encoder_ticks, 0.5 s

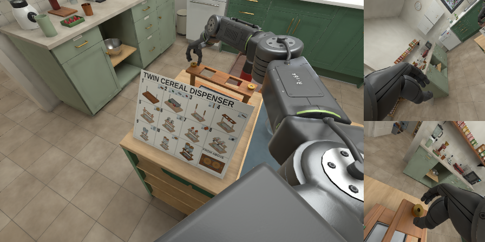R joints 86 48 -95 39 111 -48 -28, 672 -462 199, 0 0 -100, 98 20 0, 40, tips 13 13 104, 20 66 106, 6 66 106, -9 34 55, -18 33 50. L joints 115 73 -93 96 102 -51 -9, 573 329 455, 36 -11 -93, -79 50 -36, 16, tips 13 -25 105, 20 -53 105, 5 -54 106, -8 -34 55, -18 -33 50. Torso joints 854. Base. Head -33 52. Camera 118 -41 637, 52 -33 -79, -54 -84 0
3022,2596,963,2495,3314,1499,1732,40,13,13,104,20,66,106,6,66,106,-9,34,55,-18,33,50,3357,2881,990,3145,3211,1464,1948,16,13,-25,105,20,-53,105,5,-54,106,-8,-34,55,-18,-33,50,854,0,0,2048,1678,2640

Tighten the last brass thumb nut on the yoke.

2991,2585,986,2469,3335,1506,1680,40,13,13,104,20,66,106,6,66,105,-9,34,55,-18,33,50,3357,2881,990,3145,3211,1464,1948,17,13,-24,105,20,-53,105,5,-53,106,-8,-34,55,-18,-33,50,854,0,0,2048,1678,2639
